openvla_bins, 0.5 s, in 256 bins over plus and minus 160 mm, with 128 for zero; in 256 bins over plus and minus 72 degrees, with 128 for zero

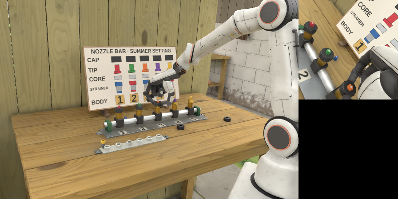R 41 28 1227, -7 95 29, -88 -20 43, 14, tips 23 40 154, 25 91 156, 10 61 93, -14 58 82, -31 58 75. Base. Camera 467, 5 -96 -29

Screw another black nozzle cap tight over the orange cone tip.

129 129 128 126 162 138 0 128 128 128 128 128 128 128 129 127 128 129 128 128 129 128 128 128 128
